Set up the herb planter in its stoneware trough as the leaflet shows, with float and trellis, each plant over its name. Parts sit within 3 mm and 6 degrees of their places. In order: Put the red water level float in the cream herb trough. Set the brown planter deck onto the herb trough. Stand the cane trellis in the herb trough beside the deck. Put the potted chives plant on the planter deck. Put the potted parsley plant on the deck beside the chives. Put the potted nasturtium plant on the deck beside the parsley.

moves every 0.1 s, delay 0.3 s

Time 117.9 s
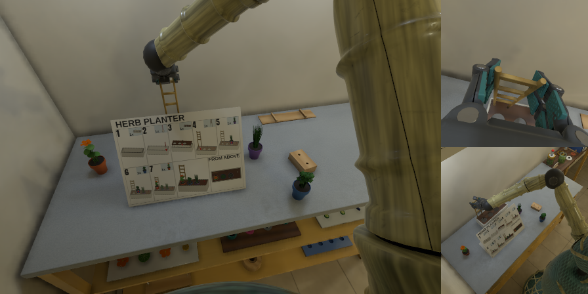C543 R452591448483561577598501521058e547490346 E488543

R500508500e499504503
R500505500e499503502
Re500501501
hold
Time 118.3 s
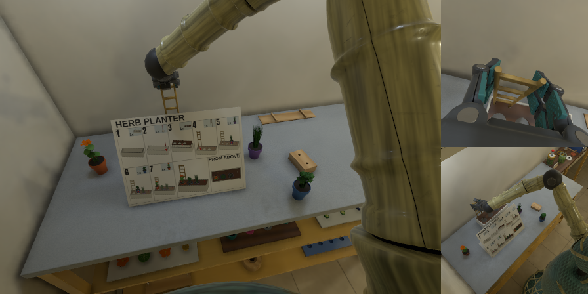C543 R451596448483561577598501521058e546493348 E488543

hold
R500500500500500500516
hold
hold
hold
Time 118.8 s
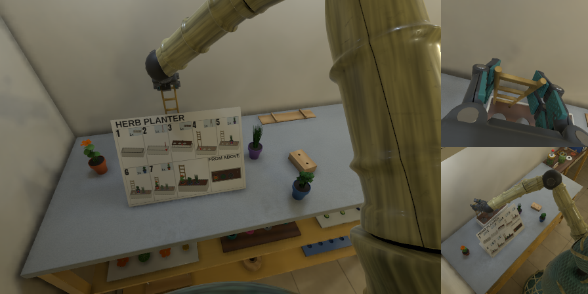C543 R451596448483561577598501521058e546494349 E488543

hold
hold
R501494494
R502488488
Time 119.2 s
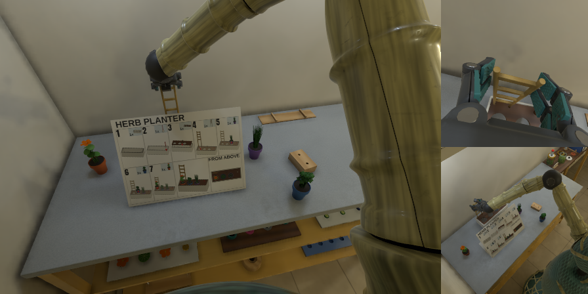C543 R451596448483561577598501521074e546494349 E488543

R504482482
R505480478e510483486
R506482480499499499500e513484487
R510487485499498499500
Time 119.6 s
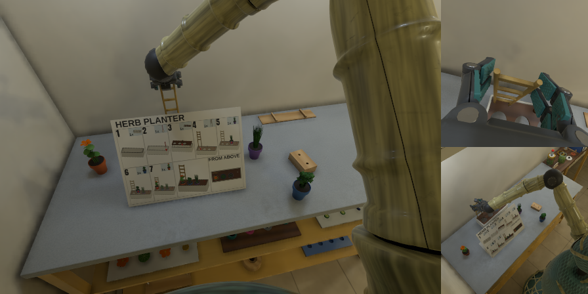C543 R452595446483561577598501521074e547491347 E488543

R519492491499496500500
R529496494499494500500
R540498496498491499500e548496495
R548500497498489499510e557499494
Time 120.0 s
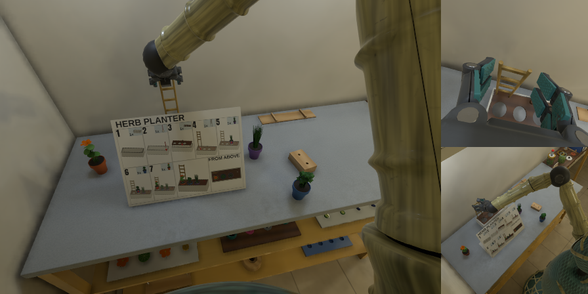C543 R455586437482562577597500523074e552484342 E488543

R552502498498489500500e558501492
R552503498498489500500e556502489
R551503499499489499500e553503487
R551505499499490499500
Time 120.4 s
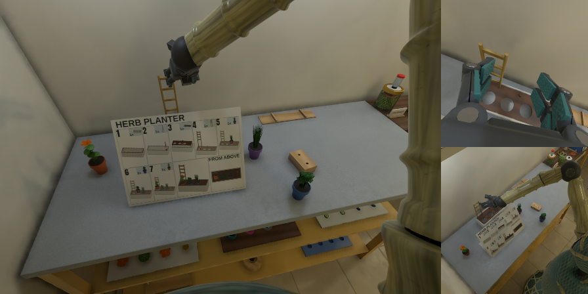C543 R472585435473563573594500535078e572482339 E488543

R552505498500490500500
R551506496501490501500
R551507494501491501500
R551509493501491501500
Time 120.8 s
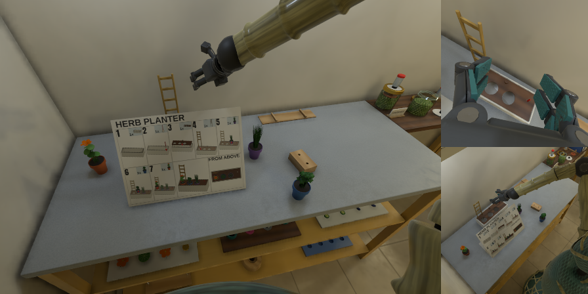C543 R494587435462564567587500550084e595484333 E488543

R548510489501490501500
R547512485502489501500
R545515481502489502500
R543519478502489503500
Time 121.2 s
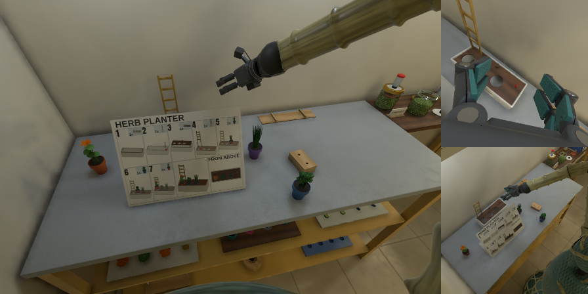C543 R517590433451562562579500562084e616488325 E488543

R539522475502489502500
R535526473502489502500
R530530472501489502500
R527535473501490502500
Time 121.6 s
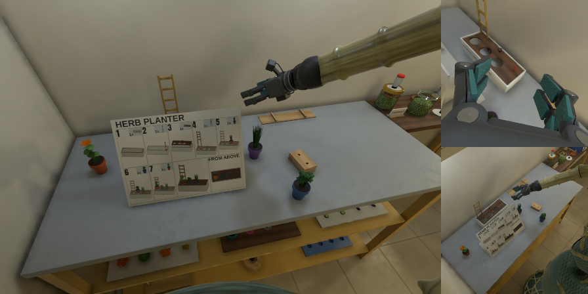C543 R537596424440558555567500574084e635495316 E488543

R524539477501490502500e520524496
R520542480500491501500e511520503
R512539485500493500500e508520508
R505534489500494500500e507521510
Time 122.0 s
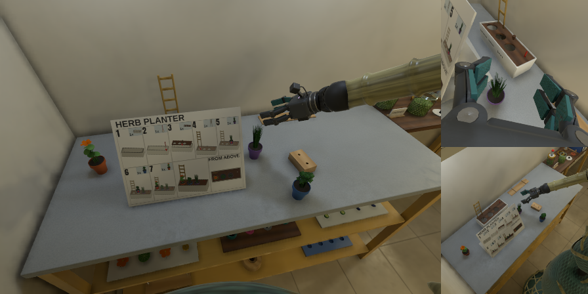C543 R552609412430554546554499584084e651506308 E488543

R501525494500496500500
R497517498
R496508500500499499500
hold
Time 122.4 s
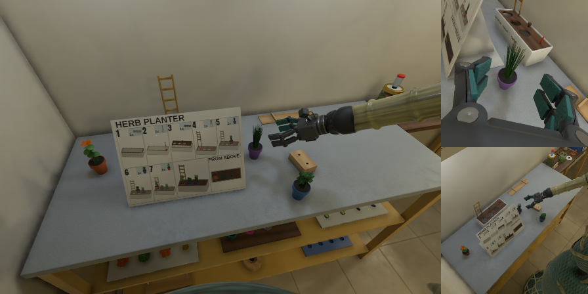C543 R558626405424553538544499590084e656517311 E488543

hold
hold
R494503502
R486508505
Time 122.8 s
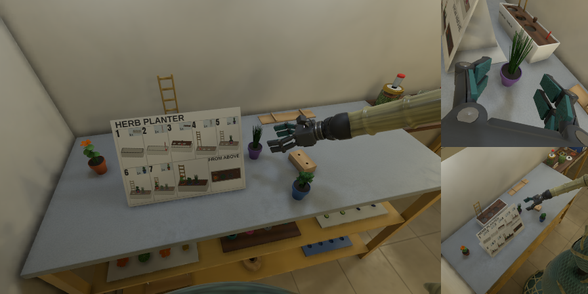C543 R557631405423553536542499591084e656520313 E488543

R478513509500500501500
R473516511
R473517511
R476515510
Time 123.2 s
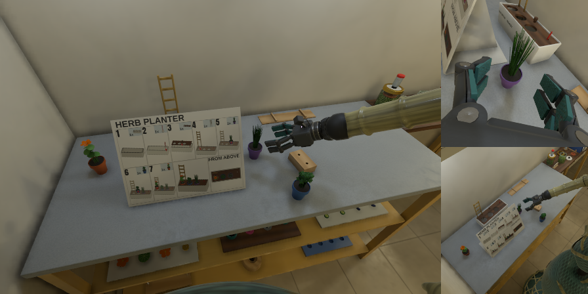C543 R554633406423553536542499591084e655522316 E488543

R481511507
R487507505
R493503502
R498501500
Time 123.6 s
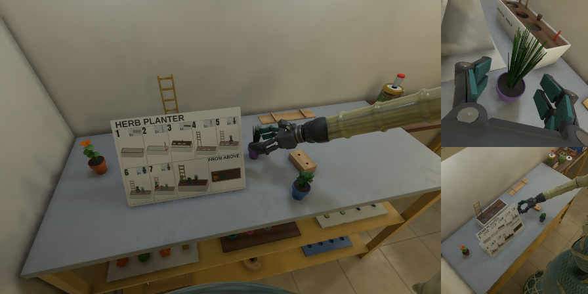C543 R544639410423553536542500591084e652531325 E488543

hold
R500499500500500500465
R499499500
hold
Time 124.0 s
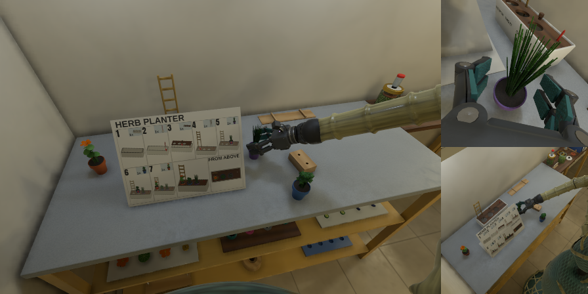C543 R540642412423553536542500591084e651535328 E488543

hold
hold
hold
R500499500
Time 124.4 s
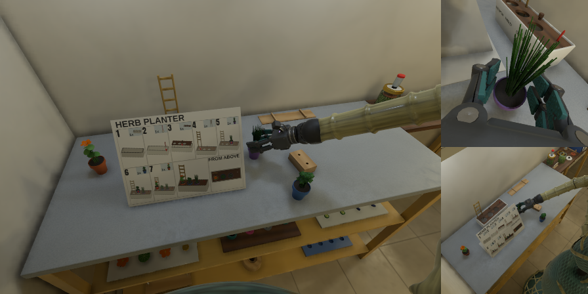C543 R540642412423553536542500591059e651534328 E488543

R500494500
R499489499
R499483499
R499479500
R499482500
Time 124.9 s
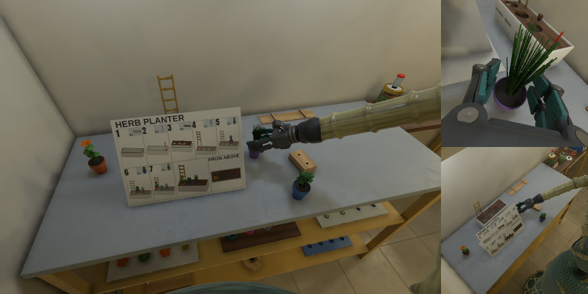C543 R540641412423552536542500591058e651534328 E488543

R499488500
R500493500
hold
hold
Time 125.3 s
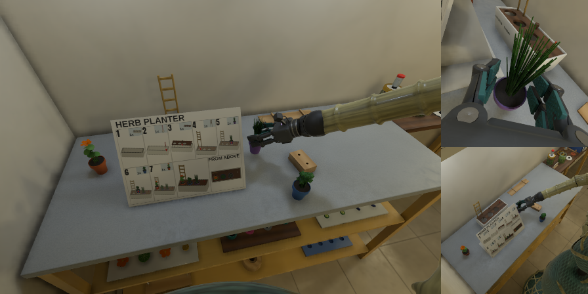C543 R540634412423553536542500591058e650526326 E488543

hold
hold
hold
R499499499
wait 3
R497493501
R495485504
R488477510
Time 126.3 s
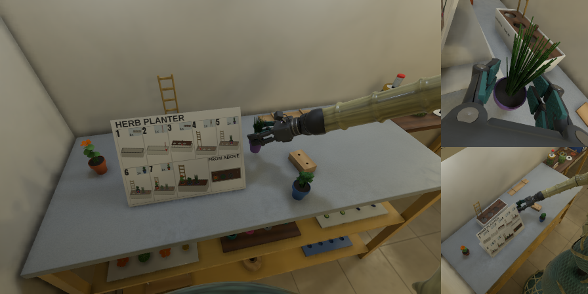C543 R540632412423553536542500591058e649525325 E488543

R481472516
R473470523500501500500
R467472526
R463475528500501500500
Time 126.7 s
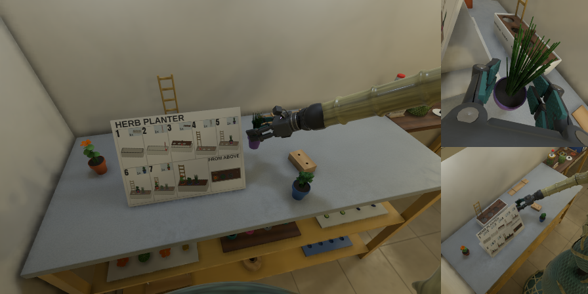C543 R537626415423552536542500591058e646520326 E488543

R460478528
R458482527500501500500
R457487526e466498522
R456491524e469504522
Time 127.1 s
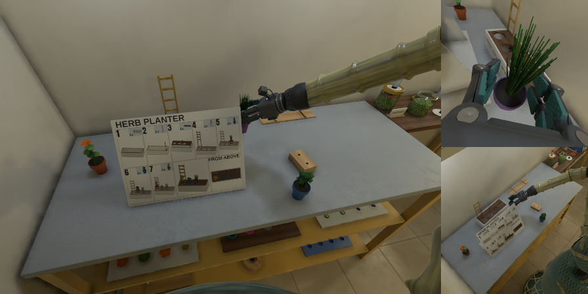C543 R524614426423553536543501590058e631510333 E488543

R459497521e470506521
R466502516e476509518
R474506511500501501500e486513515
R486513506e496516512
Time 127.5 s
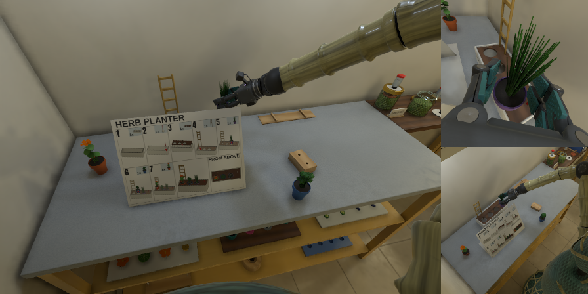C543 R505608437423553536543501590058e614507343 E488543

R495518502501501500500
R499519501
R501515500
R500508499
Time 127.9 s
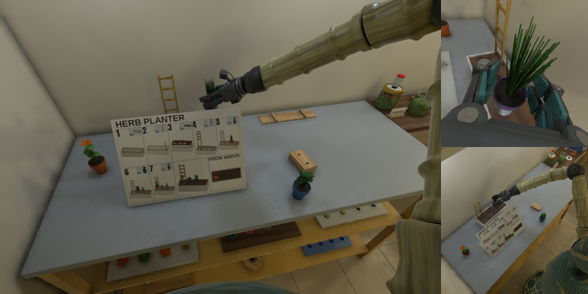C543 R493610443423553536544502590058e605510350 E488543

hold
R500500499
hold
hold
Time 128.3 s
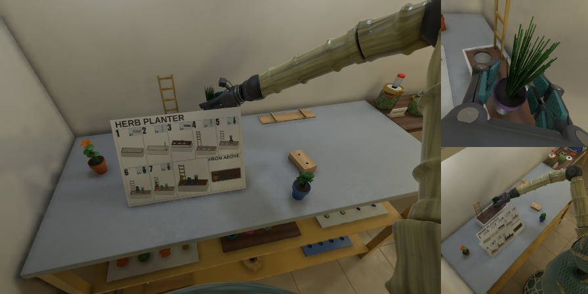C543 R493618443424553537544501590058e607517353 E488543

hold
hold
R500499499
hold
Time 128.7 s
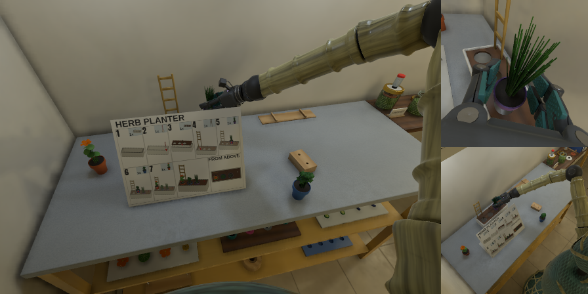C543 R493618443424553537544501590058e608518353 E488543

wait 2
R500507500
R500515501
R500522501
R500523501500500500500
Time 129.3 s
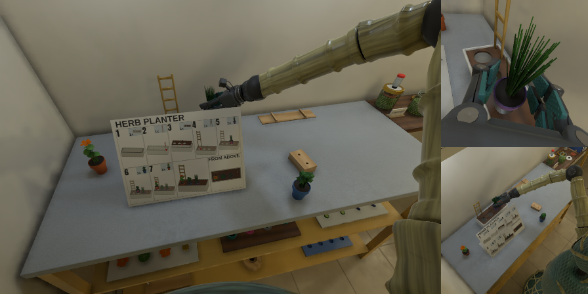C543 R493618443424553537544501590058e608517353 E488543

R500520500
R499516499
R499512499
R500509499
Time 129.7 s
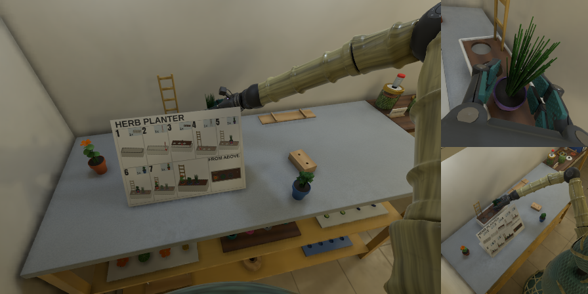C543 R493628443424553537544501590058e609525356 E488543

hold
hold
R499500499
hold
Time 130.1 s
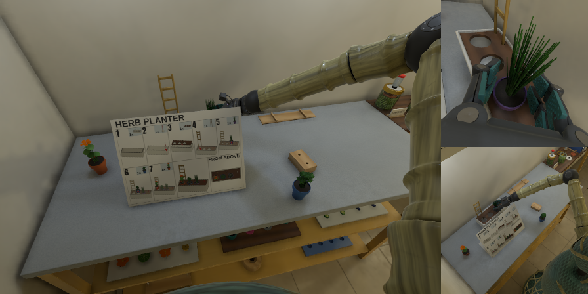C543 R493633443424553537544501590058e611531357 E488543

hold
R499501499
hold
hold
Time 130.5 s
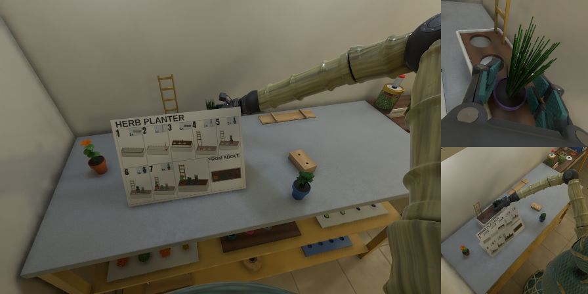C543 R493633443424553537544501590058e611532358 E488543

R499500500
hold
R499501500499500500510
R499501500500500500508
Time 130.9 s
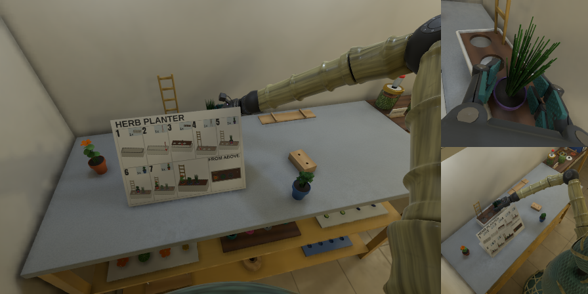C543 R493633443424553538545500590058e611532358 E488543

hold
hold
hold
hold
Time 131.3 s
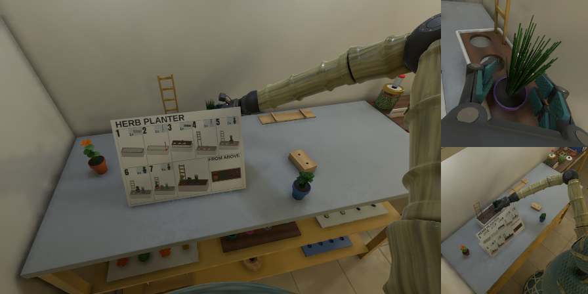C543 R493633443424553537544501590068e611532358 E488543

hold
hold
R500499499
hold
R500499500
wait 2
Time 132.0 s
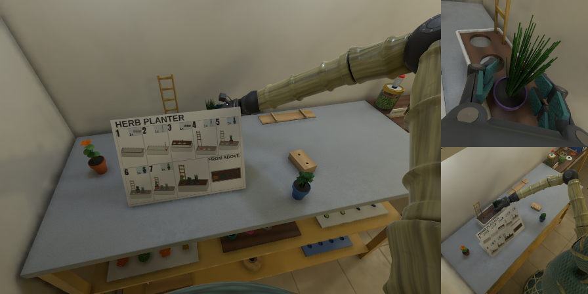C543 R493633443424553537544501590066e611532358 E488543

R505495497
R511490494
R518484490
R522480489
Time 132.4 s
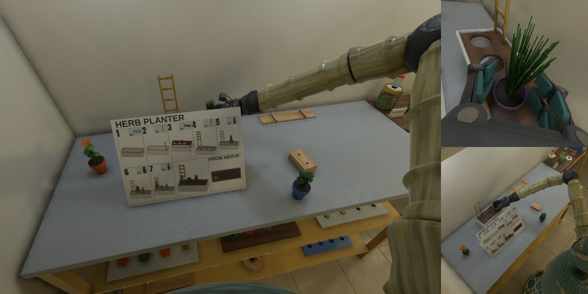C543 R493633443424553537544501590066e611532358 E488543

R526481487499502499500
R529483486498505498500
R535489485497512496500
R541495484496519493500
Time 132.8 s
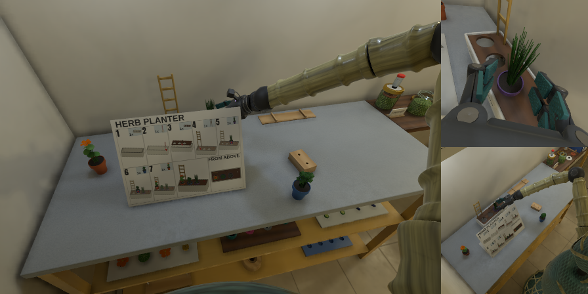C543 R502626439424553538545501589066e617525352 E488543

R543500482494523492500
R540503481492524492518e536510476
R539504477491527492500e525502479
R539503471489529492500e514493482
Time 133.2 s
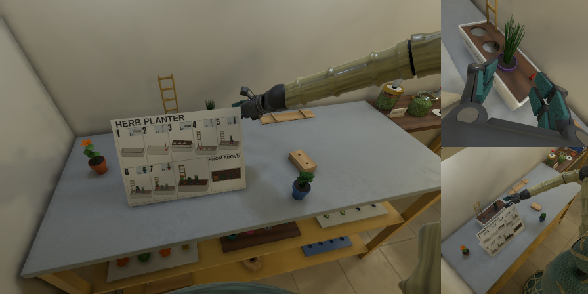C543 R518622432438560550563501577066e630521341 E488543

R539500465487530492500e508485483
R537498460485531493500e502480485
R534497455483531494500e500478486
R532495452482531496500e500479485
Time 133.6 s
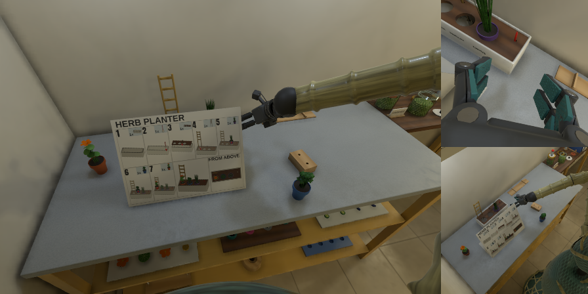C543 R534623423464572559586502550084e643524331 E488543

R530493449482531498500e503483483
R530493447481531500500e508489481
R529494448481531502500e515497479
R528495450481531504500e521505476
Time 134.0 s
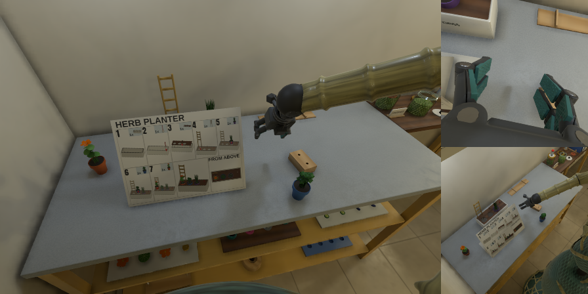C543 R551621401498588547600502500084e646516323 E488543

R528496453482530506500e527514472
R527497457484528507500e531522469
R523501463487524506500e530528472
R518504471490519506500
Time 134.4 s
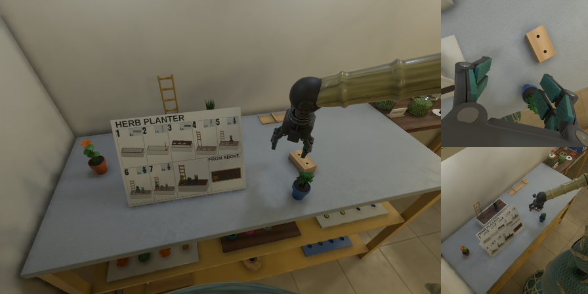C543 R563619381508597524592502460084e654516312 E488543

R512507482493513504500e520528483
R507508490496508502500e512523492
R502505496e505512498
R500501499499501500500
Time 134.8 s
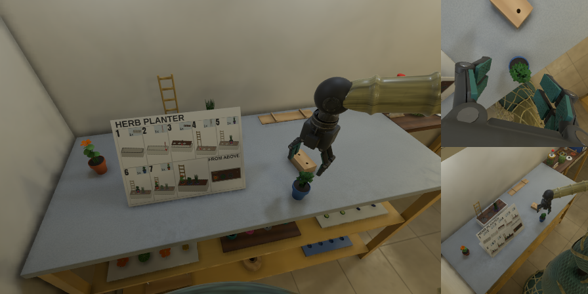C543 R573619364501600503570501429084e668529299 E488543

R499500499
hold
R499501500
R500505500
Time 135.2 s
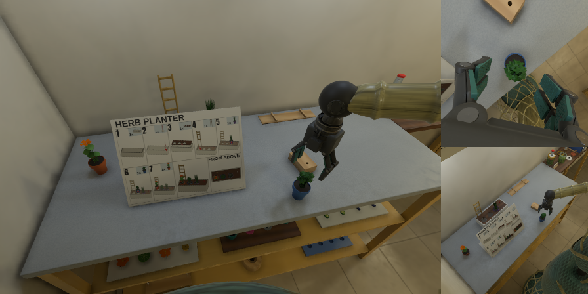C543 R575621363500600500567500425084e672535296 E488543

R500512500
R500520500
R499527500
R499531499500501500500e497505510
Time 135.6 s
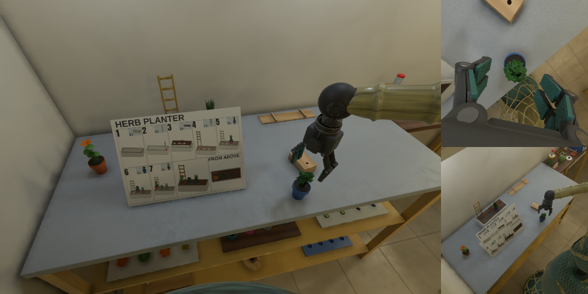C543 R575623362500600500567500425084e671535297 E488543

R499531499e497507511
R500527499501500500500e497505509
R500522499e496503508
R499517499e498504506
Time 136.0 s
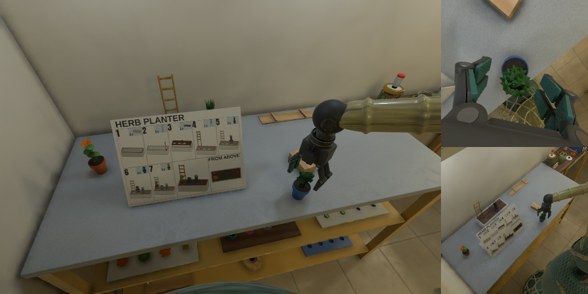C543 R575636362500600499566500425084e670536301 E488543

R499512500e498503505
R500506500e499501502
Re500501500
hold
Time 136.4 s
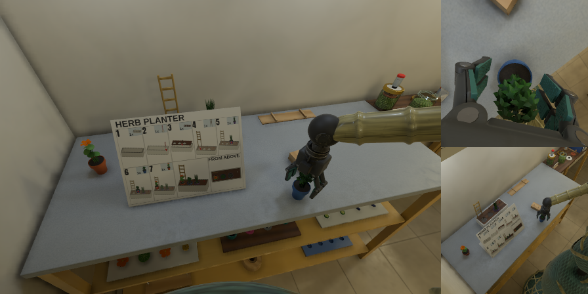C543 R575645362500600500566500425084e669538305 E488543

R499499499500500500466
hold
hold
hold
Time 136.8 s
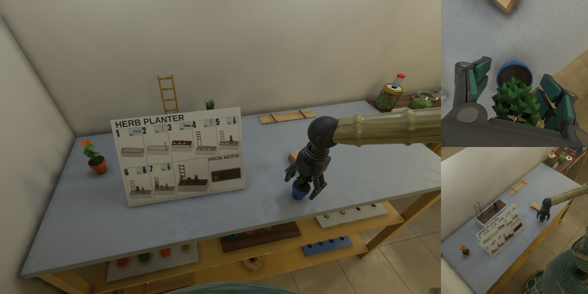C543 R575646362500600500566500425084e668538305 E488543

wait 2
R499499500500500500492
R499494500
R500489500
R500483500
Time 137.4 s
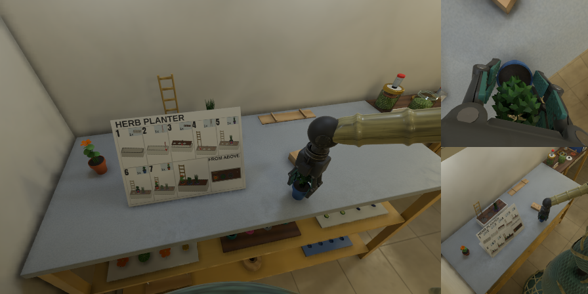C543 R575646362500600500566500425058e668538305 E488543

R499480499e503499493
R499482500e503499494
R500487500e501498496
R499493500e500498498
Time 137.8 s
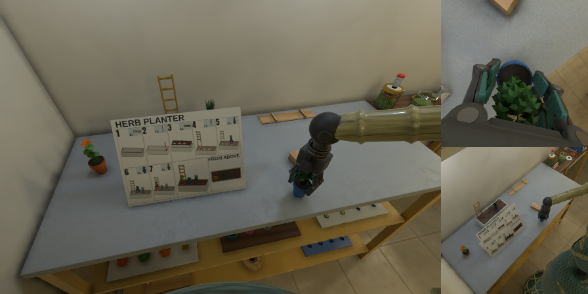C543 R575643362500600500566500425057e669537303 E488543

hold
hold
hold
E509500
